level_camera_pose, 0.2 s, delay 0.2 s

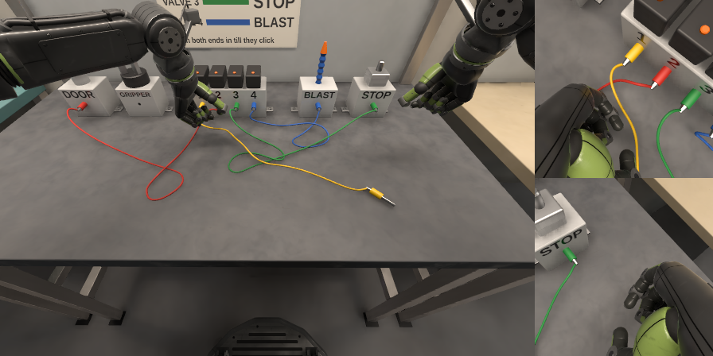R 298 262 424, -44 88 14, 83 34 45, 12, tips 17 27 107, 18 67 108, 7 43 74, -10 40 66, -22 39 59. L -122 320 475, 64 77 6, 73 -58 -37, 13, tips 17 -27 106, 17 -67 108, 7 -43 74, -10 -40 66, -21 -39 59. Base. Head 0 49. Camera 392, 0 76 65, 100 0 0
R575565356456588514583534545012t500500500i500500500m500500500r500500500l500500500 L470580369564577506573442463013t500500500i500500500m500500500r500500500l500500500 B500500500 E500500

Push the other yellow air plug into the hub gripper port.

R574565356456588514583534545013i500500499m500500499r500500499 L484580362557582493563450440013
